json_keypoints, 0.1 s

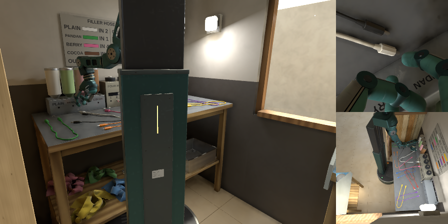R 401 290 56, 23 36 -91, 50 76 42, 34, tips 0 29 107, 20 12 152, -21 12 152. Base. Camera -789 169 298, 92 -31 -25, -32 -95 1
{"arm": {"points": [373.1, 247.0, 164.3, 387.3, 269.2, 44.1, 414.3, 310.3, 67.2], "thumb": [0.0, 29.4, 106.8], "index": [20.1, 11.6, 152.3], "middle": [-20.5, 11.9, 152.0]}, "base": [0.0, 0.0, 0.000]}

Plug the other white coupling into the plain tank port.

{"arm": {"points": [369.6, 242.0, 143.3, 383.6, 264.1, 23.1, 410.8, 305.2, 46.1], "thumb": [0.0, 29.2, 106.9], "index": [20.2, 11.7, 151.7], "middle": [-21.0, 12.6, 151.6]}, "base": [0.1, 0.0, 0.000]}
